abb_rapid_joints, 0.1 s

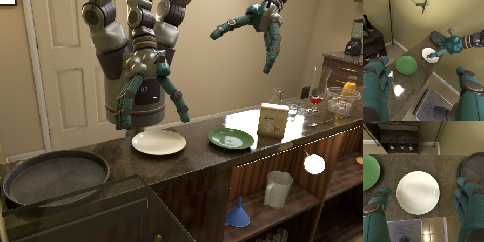R joints -38 38 -47 124 157 4 -66, 714 -238 109, 50 -9 -86, -4 -100 9, 202, tips 0 -117 232, 37 114 234, 0 114 234, -37 114 234. L joints 8 20 -9 107 49 56 -5, 692 147 319, 27 -77 -58, -77 -54 34, 202, tips 0 120 232, 37 -117 234, 0 -117 234, -37 -117 234. Torso joints 247. Camera 1565 -678 525, -77 50 -40, 52 85 5
T_ROB_R: MoveAbsJ [-38.2,38.3,-46.9,124.4,157.3,3.8,-65.8], vmax, fine, tool0;
T_ROB_R: g_MoveTo 201.7;
T_ROB_R: Set_thumb [0.0,-116.7,231.9];
T_ROB_R: Set_index [36.8,114.1,234.3];
T_ROB_R: Set_middle [0.0,114.1,234.3];
T_ROB_R: Set_ring [-36.8,114.1,234.3];
T_ROB_L: MoveAbsJ [7.9,20.3,-9.2,107.3,48.8,55.6,-4.8], vmax, fine, tool0;
T_ROB_L: g_MoveTo 201.7;
T_ROB_L: Set_thumb [0.0,119.6,231.8];
T_ROB_L: Set_index [36.8,-116.9,234.5];
T_ROB_L: Set_middle [0.0,-116.9,234.5];
T_ROB_L: Set_ring [-36.8,-116.9,234.5];
Set_torso [247.2];

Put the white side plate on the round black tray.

T_ROB_R: MoveAbsJ [-38.6,43.1,-46.5,122.8,156.8,5.7,-62.1], vmax, fine, tool0;
T_ROB_R: Set_thumb [0.0,-116.8,231.8];
T_ROB_R: Set_index [36.9,113.3,235.2];
T_ROB_R: Set_middle [0.0,113.3,235.2];
T_ROB_R: Set_ring [-36.9,113.3,235.2];
T_ROB_L: MoveAbsJ [7.9,19.9,-9.4,107.3,48.4,56.3,-4.5], vmax, fine, tool0;
Set_torso [246.3];
